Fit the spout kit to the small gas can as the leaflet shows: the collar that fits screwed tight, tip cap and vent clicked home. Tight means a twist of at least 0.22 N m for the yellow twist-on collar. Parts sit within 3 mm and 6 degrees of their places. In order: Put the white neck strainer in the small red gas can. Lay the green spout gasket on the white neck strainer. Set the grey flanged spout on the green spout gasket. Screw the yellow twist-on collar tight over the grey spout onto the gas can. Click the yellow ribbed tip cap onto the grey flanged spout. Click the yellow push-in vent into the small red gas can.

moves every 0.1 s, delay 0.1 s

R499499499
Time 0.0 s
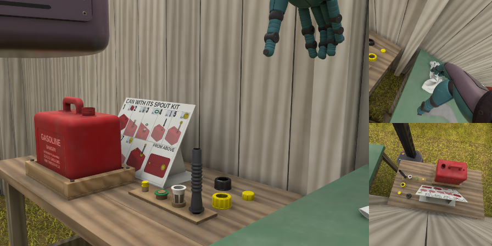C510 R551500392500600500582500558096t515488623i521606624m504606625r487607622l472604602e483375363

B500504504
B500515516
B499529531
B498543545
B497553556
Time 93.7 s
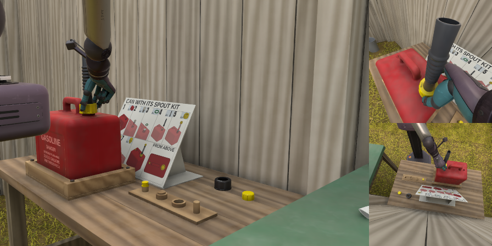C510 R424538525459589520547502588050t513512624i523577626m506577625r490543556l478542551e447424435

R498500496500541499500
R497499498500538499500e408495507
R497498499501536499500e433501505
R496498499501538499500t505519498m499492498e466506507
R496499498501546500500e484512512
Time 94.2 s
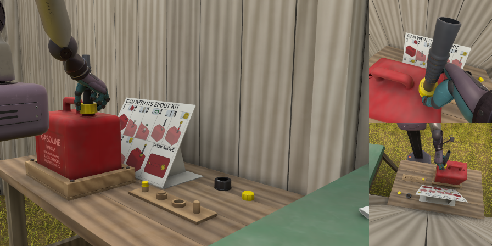C510 R424537525474589537583501555050t513512624i523577626m506577625r490543556l478542551e416421437

R496500498499554500500
R494502497499560500500
R493502497498563500500
R492502498499564501500
R492501499499563501500
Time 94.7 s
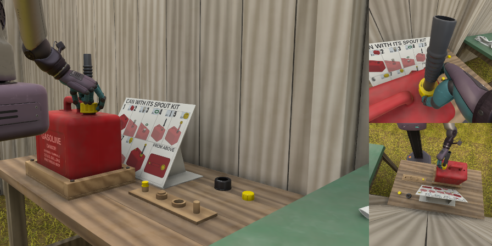C510 R425537525508589545598501481050t514513624i523577626m505577625r490543556l478542551e411432447

R493501500500559501500
R494501501500553501500
R495500501500543500500e494551525
R497500501500532500500t503512499i500492499m500493499
R498499501500519500500t501503500i500498500m500498500
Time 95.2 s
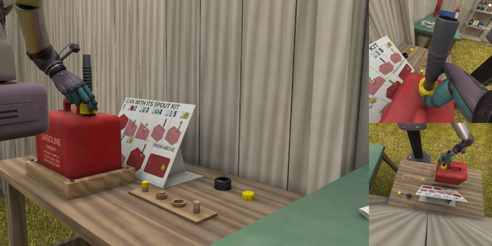C510 R423538525536589527557501418050t515514624i524578626m506578625r490543556l478542551e407453458

Rt500498500i500501500m500501500
Rt500496500i499503500m500503500
Rt500494500i500506500m500505500
Rt501493500i500506500m500506500r500499502l500499501
Rt501492500i500504500m500504500r500498506l500498505
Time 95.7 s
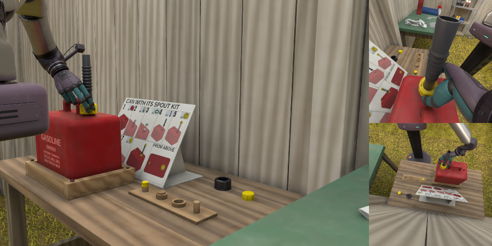C510 R423538525539589522547501412057t514512625i524585626m506584626r490543556l478541551e408456459

Rr500498505l500499504
R500500500500498500500t501492500r500497505l501499506
R500500500500492500500t500492499i500499500r500498503
R500500499500484500500m501500500r500499503l501499504
R500500498500473500500t499492499l500500502
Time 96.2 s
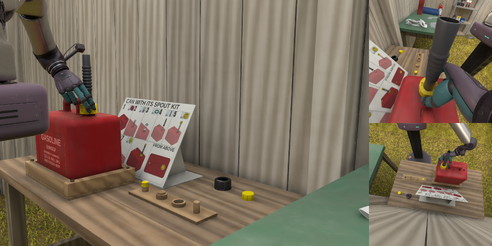C510 R424538525538589524551501414061t517510625i523586626m506586626r490539563l479539558e408453458

R500500497500463500500t498492499
R501500497500451500500t496493499r500501501l500500501
R502500497500442500500t495494499r500501501e505447467
R503500498499436500500t494494499r500501501
R504499497499433499500t496496499
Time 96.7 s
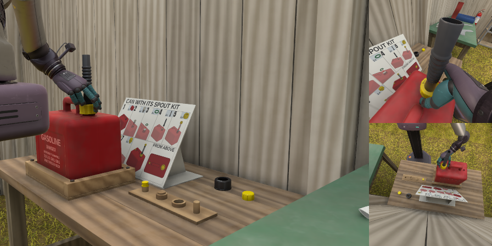C510 R424538526518589542591502458066t515505624i523585626m507586626r490540565l479539560e410434448

R504499498500432499500t499501500r500500501
R504499497500434500500t501505501e515469472
R502500497499443500500t502506501e511479479
R501501495498452500500e521487487
R501502495498458500500e546494492
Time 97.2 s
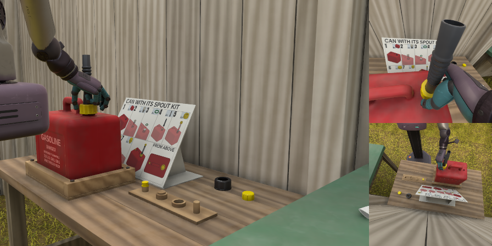C510 R424537526479589541590500544064t514507624i523585626m507586626r490540566l479539560e417422437

R502502497499459501500e573500494
R502500499499456501500
R502498501500454501500
R501497502500448501500
R502497503501442501500
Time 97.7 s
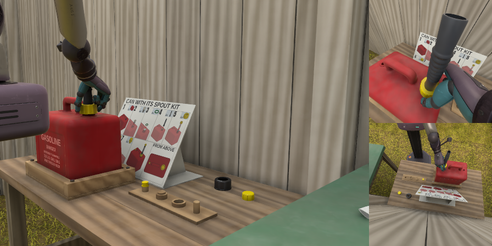C510 R423539525460590519548502588063t515508624i523585626m507586626r490540566l479539560e449426435

R504496504502442501500e588554490
R506496503502447501500e563553497
R504496502502458501500e538544504
R502498500501467501500t500503500i500498500m500496500
R502499499501479500500t500505500i500497500m500495500
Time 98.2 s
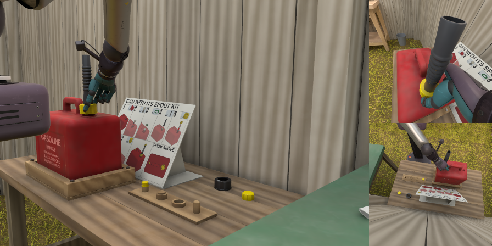C510 R424538526457589488477502597062t515508624i523585626m507586626r490540566l479539560e474444435

Rm500495500
R501499499t500499500i500496500m500495500
Ri500496500m500495500
Ri500496500m500494500
Ri500495500m500499500
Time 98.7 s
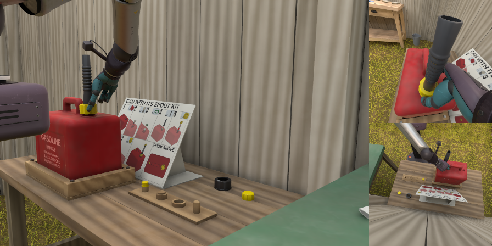C510 R424538526459589483464501593055t515509624i523579626m507578626r490540566l479539560e475447436

Ri500495500
Ri500494499
Rt500504500i500497499m500497499
Rt500510500i500495499m499494499r500500498l500500498
Rt501517499i499492499m499491498r500500497
Rt501518498i499491499m499491498l501500497
Rt501518498i499489499m500490498r500500497l501501497
Ri499489498r500500497
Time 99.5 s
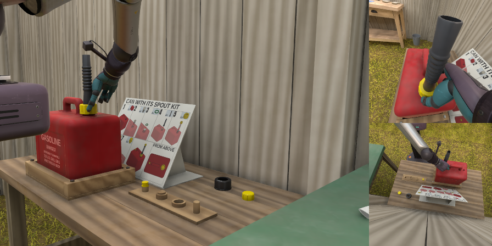C510 R424538526459589483464501593050t515511625i524575626m506576625r490540563l479539557e475447436

Rr500500497l500500498
Ri499490498r500500497l500500498
hold
Rr500501497l500501498
hold
Rl500501498
R501498498r499501498l500501498
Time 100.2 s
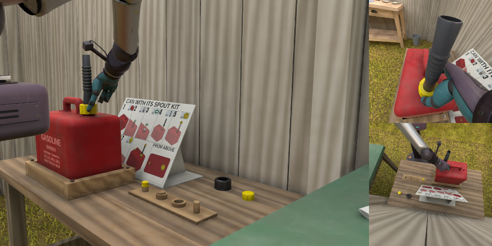C510 R424538526459589483464501593050t515511625i524575626m506576626r491541557l479541552e475447436

hold
hold
R501499498500506500500t500522497i499488498m500489497r500502500
R502499497500512500500t501529495i499485497m500486496r500502500
R502499497500518500500t501530494m500485495
R502499497500522500500t502531494i498483496m499484495
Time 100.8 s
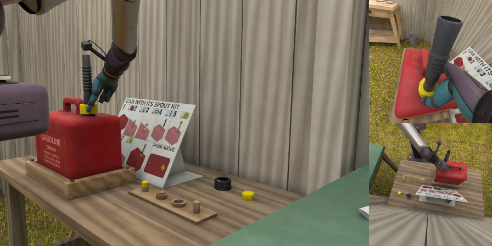C510 R424538526457589487474502597049t514511625i524575626m507576626r490543556l478542551e475444435

R501499497500524500500
R501498496500525500500t503531494
R501499496500526500500
R501499496501526500500
R500499496501525500500
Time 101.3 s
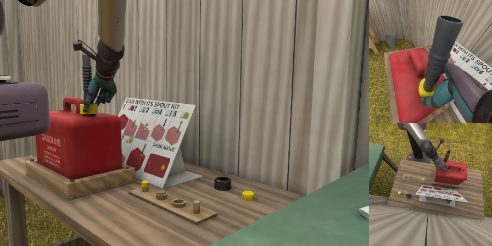C510 R425538526455589503509502600049t514511625i524574626m506576626r490543556l478542551e467434433

R500499496500525500500
R500499497500525500500
R499499497500525500500
R499499497500525500500
R499499497500525500500
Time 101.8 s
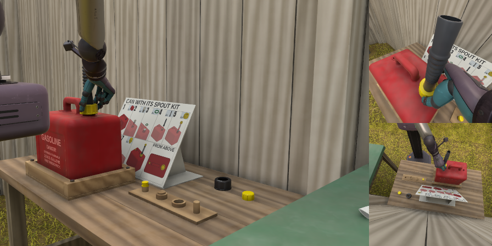C510 R425538525458589518543502590049t513512624i524574626m506576626r490543556l478542551e451425435

R499499497500526499500t506531494
R499499496500525499500
R499499497500524499500
R499499497500521499500
R500499498501514499500e465499502
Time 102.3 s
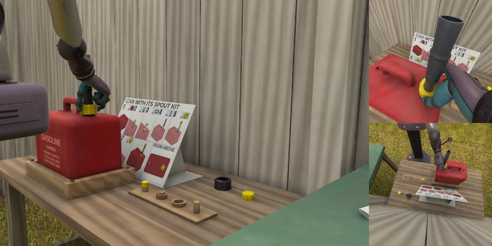C510 R425538525467589530571502571049t512512624i524574626m507576626r490543556l478542551e426421437

R500499498t509531494m499483495
hold
R501499499500502500500t511531494i497484496
hold
hold
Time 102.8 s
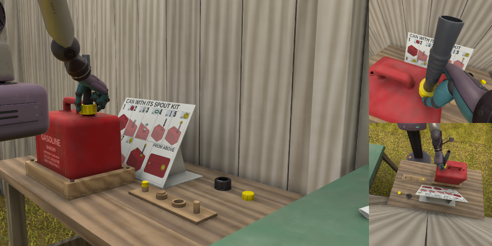C510 R425538525469589532575502567049t513511624i524574626m507576626r490543556l478542551e422421437

hold
hold
R500499498501506499500
R500498498501510500500t511531493
R500498498501510500500
hold
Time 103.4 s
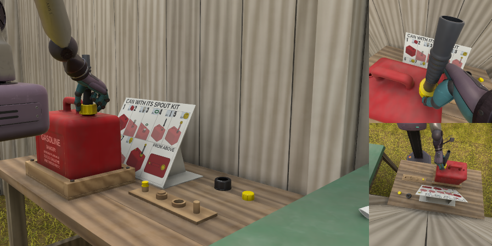C510 R425538525471589534579502562049t512511624i524574626m507576626r490543556l478542551e418421437

hold
Rt514531494m499483494
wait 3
Rt515532494
hold
R502498498
hold
Rt516532493
hold
hold
Rt508517499i498492499m499491498
Rt499500500i499500500m500500501
Rt499498500i500502500m500502500
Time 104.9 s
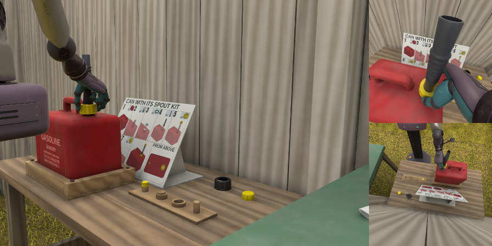C510 R425538525471589535580502561050t514511624i524574626m507576626r490543556l478542551e417421437

Rt500497500i500504500m500504500
Rt501493500i500513500m500512499r500499502l500499501
Rt502492500i500513500r500500504l500499504
Rt502496500r500499504l500499503
Rt501501500m499502499r500499503l501499505
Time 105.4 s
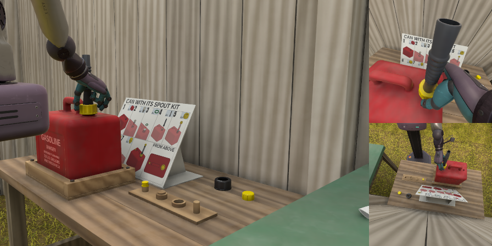C510 R425538525472589536581502559071t514502624i524587626m507588626r490543559l478541553e417421436

Rt501504500r500497504l500500503
Rr500498504l500500503
Rr500499504l500500502
hold
Rr500500502
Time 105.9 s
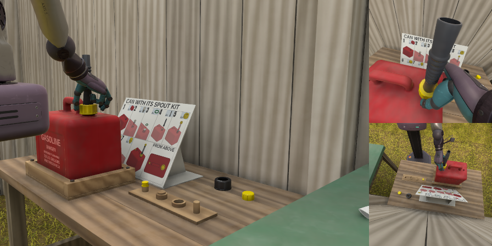C510 R425538525472589536581502559069t515505624i524589626m506588625r490540565l478540558e417421436

Rl501499501
hold
hold
R500500499
R499500499
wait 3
R505497491
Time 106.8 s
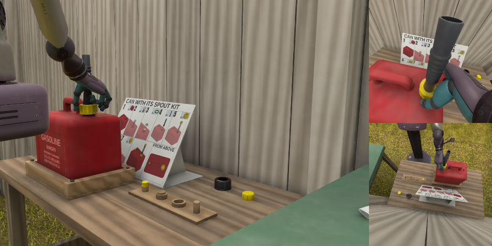C510 R425538525472589536581502559069t515505624i524589626m506588625r490540566l479539559e417421437

R510494483
R516492476
R519491473t500506500i500496499m500494500
R527493474499499499500i500490499m500490500
R536496477497498498500t500506500i500490500m500495500
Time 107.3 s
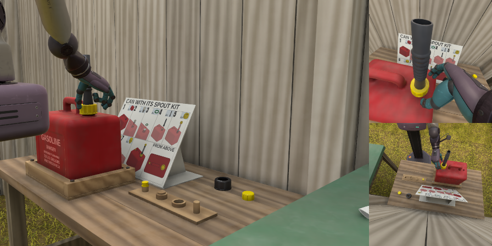C510 R431535517472589536581501559060t515509624i524584625m506583625r490540566l479539559e423417432

R549500480496497496500t500505500i500495500m500495500
R559504482496496495500t500504500i500497500
R566508482495495495500t500504500i500499500
R569510483495495495500t500507500i500495500m500497500r500500499
R570512484495495495500t500502500i500500501m500499500r500501500
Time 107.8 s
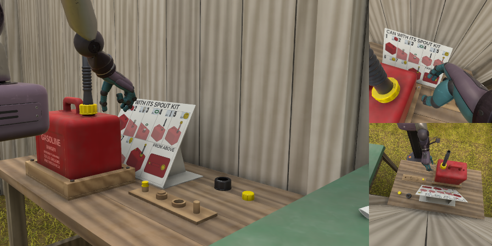C510 R455538511476593529577500564047t515516624i524577625m506578625r490540566l479539559e438417429

R569514485495495495500t500507499i500497499m500496499r500501499
R568515486495495495500t500498500i500502500m500501500r500500501
R568517487495495495500
R568518487496495495500
R568520487496495495500
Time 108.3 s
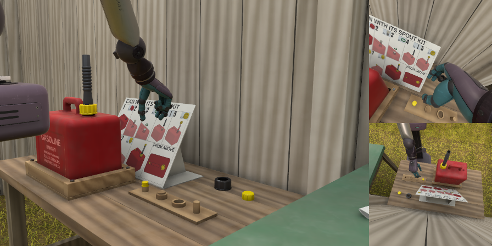C510 R483544506482596520572499569047t515516624i524577625m506578625r490540567l479539559e458423427

R568521487495495495500
R567522488495495495500r500500499
R566524489495495494500
R565526489496495494500
R565528489496496494500
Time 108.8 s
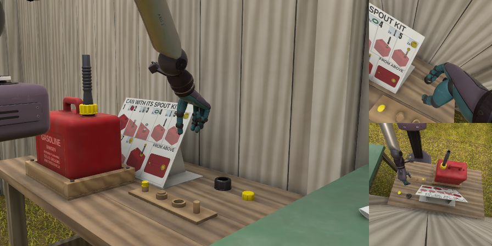C510 R511554502488598512567499575047t515516624i524577625m506578625r490540566l479539559e476435425

R563531489495496495500
R561534490495495495500
R559537491495495495500
R557540491496495494500
R553544492496495494500
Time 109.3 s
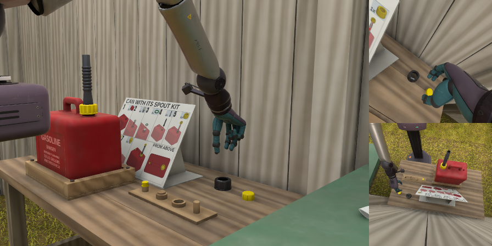C510 R537569499494600505561500579047t515516624i524577625m506578625r490540566l479539559e490453423

R545549493496496495500
R535551494496496495500
R523546496
R513535497
R506521498
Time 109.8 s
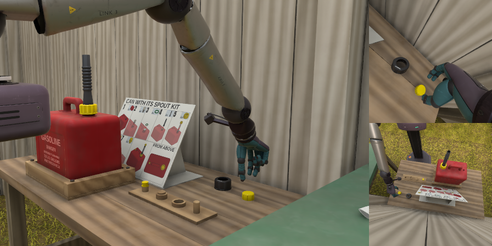C510 R552588497499600500557501582047t515516624i524577625m506578625r490540566l479539559e497476424

hold
hold
R499500500
hold
hold
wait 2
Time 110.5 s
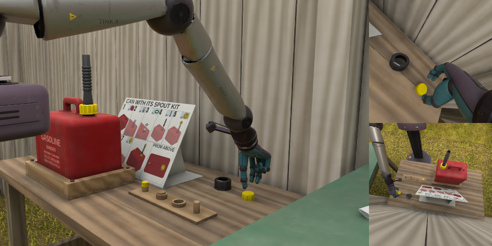C510 R552591497500600500557500582047t515516624i524577625m506578625r490540566l479539559e497478424

R499499500
hold
hold
R499499500
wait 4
R499505499
R498511499
R498517499
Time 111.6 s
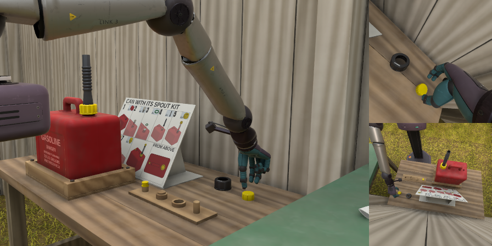C510 R552592497500600500557500582047t515516624i524577625m506578625r490540566l479539559e497479424

R498519499
R499518499
R499516499
hold
R499505499
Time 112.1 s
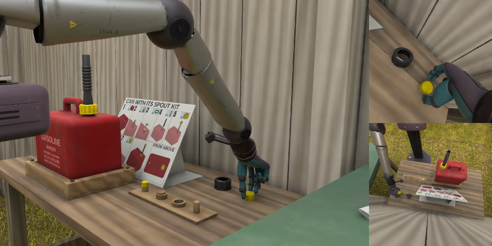C510 R552599497500600500557500582047t515516624i524577625m506578625r490540566l479539559e497486424

hold
Rt500505500i500495500m500495500
hold
Rt500505500i500495500
Rt500504500i500495500m500495500
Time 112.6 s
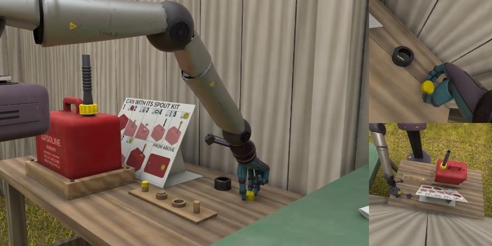C510 R552600497500600500557500582038t515521624i524572625m506573625r490540566l479539559e497486424

Rt500504500i500495500
Ri500495500m500496500
Rt500504500i500498500m500495500
Rt500499500i500500499
Rm500498500
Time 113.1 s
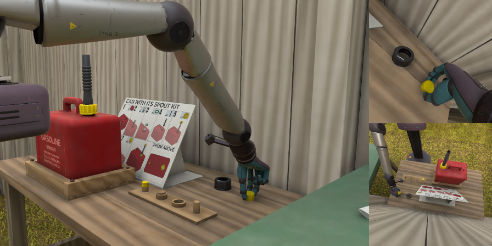C510 R552600497500600500557500582032t515522625i524569625m506568625r490540566l479539559e497486424

Rt501516496i499491498m500494497r500501499l500500499
Rt503532490i498484496m500488495r500500497l500500498
Rt502528491i498486497m500490496l501500497
Rt502527491i498486496m500489495r500500497
Rt502529490i498485495m500487495r500500497l501501497
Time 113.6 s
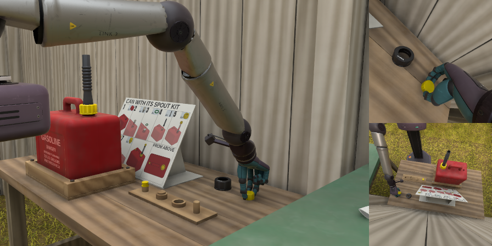C510 R552600497500600500557500582028t515525624i524568625m506567625r490540563l479539557e497486424

Ri498484495r500500497
Rt503530490r500500497l500500498
Rt503531489i497484495m499486494r500500497l500500498
Rt503532488i497483495l500500498
Rm499485494r500501498l500501498
